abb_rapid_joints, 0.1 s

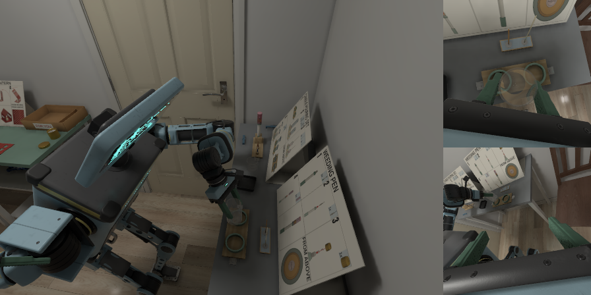R joints 121 135 -35 130 -25 80 8, 219 -377 324, 61 49 -62, 29 -87 -40, 110. L joints 120 24 -70 115 -111 98 67, 507 36 122, 44 -15 -89, -33 -94 0, 56. Torso joints 306. Base. Camera 615 -440 782, -22 75 -62, 97 24 -5
T_ROB_R: MoveAbsJ [121.4,135.3,-34.8,130.1,-25.4,79.5,7.7], vmax, fine, tool0;
T_ROB_R: g_MoveTo 110.0;
T_ROB_L: MoveAbsJ [120.0,23.7,-70.5,115.4,-111.4,98.2,66.6], vmax, fine, tool0;
T_ROB_L: g_MoveTo 55.7;
Set_torso [306.4];
Set_base [0.0,0.0,0.0];

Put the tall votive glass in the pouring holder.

T_ROB_R: MoveAbsJ [121.4,135.3,-34.8,130.1,-25.5,79.6,7.7], vmax, fine, tool0;
T_ROB_L: MoveAbsJ [118.2,30.9,-69.6,118.8,-110.6,96.4,61.8], vmax, fine, tool0;
T_ROB_L: g_MoveTo 47.7;
Set_base [0.0,0.1,0.0];
